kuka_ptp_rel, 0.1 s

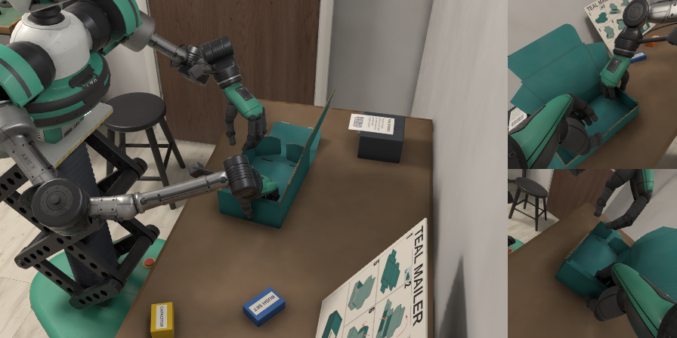R joints 66 30 -55 73 90 -78 -58, 558 -84 28, -1 -1 -100, 0 100 -1, 8, tips 17 41 121, 23 64 126, 4 64 125, -12 64 121, -27 62 109. L joints 48 29 -37 119 41 -91 44, 484 43 122, -9 -22 -97, -97 24 4, 21, tips 16 -29 124, 21 -65 126, 4 -65 125, -13 -66 122, -27 -68 109. Torso joints 227. Base. Camera 870 -901 861, -27 73 -63, 94 33 -2

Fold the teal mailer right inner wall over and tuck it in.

R: PTP_REL {A1 -0.02, A2 0.02, A3 0.02, A4 -0.04, A5 0.03, A6 0.00, A7 -0.07}
R: GRIP(0.0)
L: PTP_REL {A1 -0.21, A2 -1.53, A3 -0.83, A4 0.01, A5 -1.54, A6 -1.13, A7 3.35}
L: GRIP(21.6)
